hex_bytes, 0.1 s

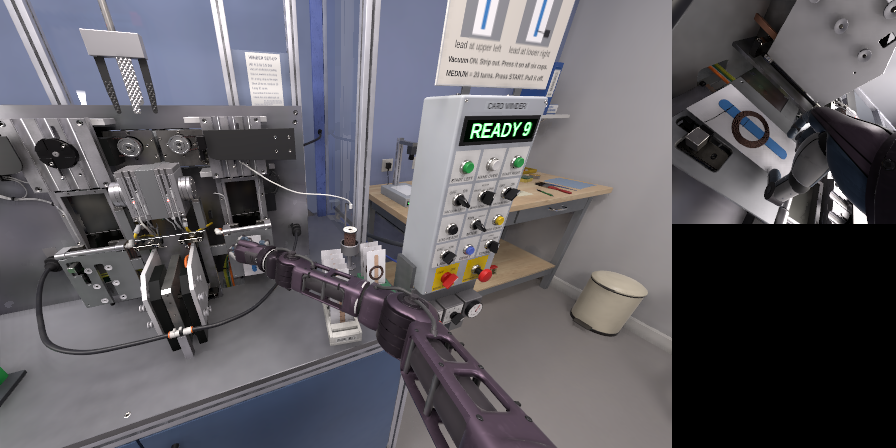R -240 335 573, -26 0 97, -97 0 -26, 32, tips 13 9 93, 13 69 93, 5 38 53, -9 36 47, -18 35 43. Base. Head -20 26. Camera 496, 0 44 90, 100 0 0

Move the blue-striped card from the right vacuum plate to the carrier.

7FE8007E77D68017FFCA6800800800800800800800800800800800800800800800800800800800800
